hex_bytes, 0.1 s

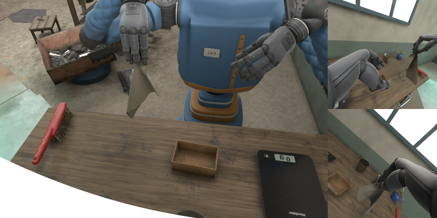R -69 342 525, 0 96 -27, -2 -27 -96, 0, tips 15 38 124, 24 49 125, 6 49 125, -13 48 121. L 190 370 541, -74 64 20, 34 9 94, 47, tips 17 -15 124, 26 -78 125, 6 -78 124, -15 -79 121. Camera 1478, -3 71 71, 100 4 0

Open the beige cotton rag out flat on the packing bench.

8858537637B480A7A4FF180080080080080080080080080080080080080080080080080080082F800800800800800800800800800800800800
